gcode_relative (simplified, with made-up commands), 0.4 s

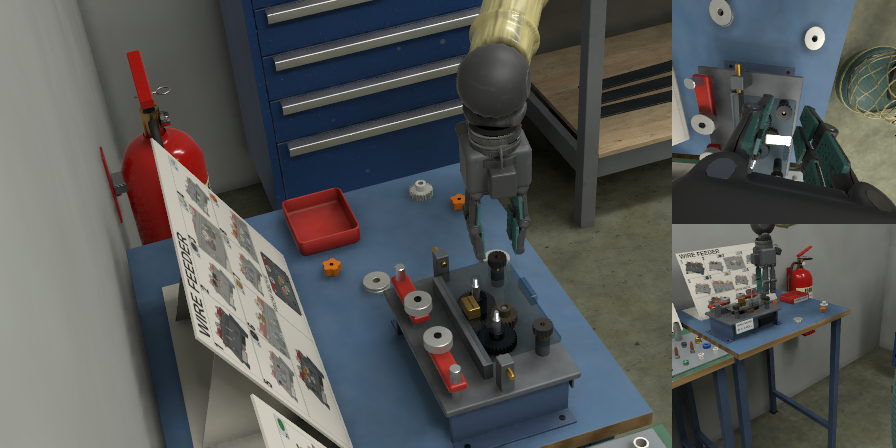R 735 -213 158, 0 0 -100, -89 46 0, 38. Camera 1400 611 1009, -37 -70 -61, -84 53 -11

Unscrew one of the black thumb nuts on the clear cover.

G91 G1 X0.5 Y1.6 Z-0.3
